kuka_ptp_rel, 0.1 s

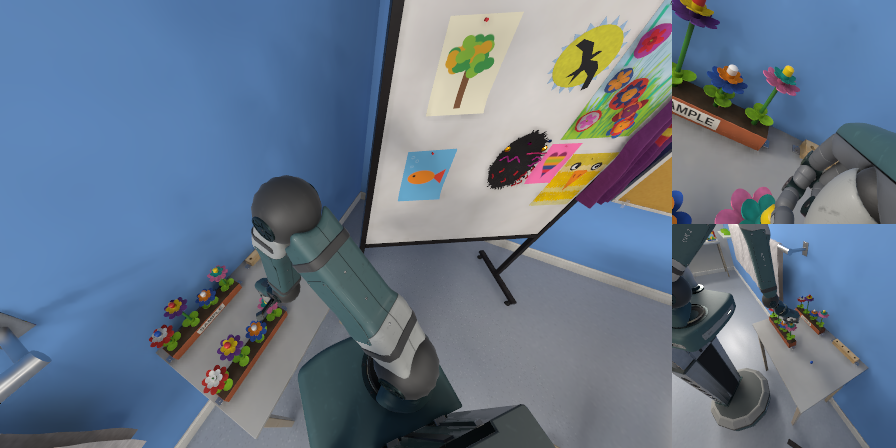R joints -35 39 134 -31 13, 409 274 186, -5 13 -99, 91 42 1, 0, tips 18 40 105, 20 51 106, 7 44 71. Torso joints 812. Base. Camera 13 146 962, 64 -21 -74, -32 -95 0

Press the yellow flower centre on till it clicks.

PTP_REL {A1 0.02, A2 0.41, A3 -0.15, A4 -0.25, A5 -0.01}
SET_thumb({thumb_x 0.9, thumb_y 2.1, thumb_z -2.6})
SET_index({index_x 1.0, index_y -2.4, index_z -2.0})
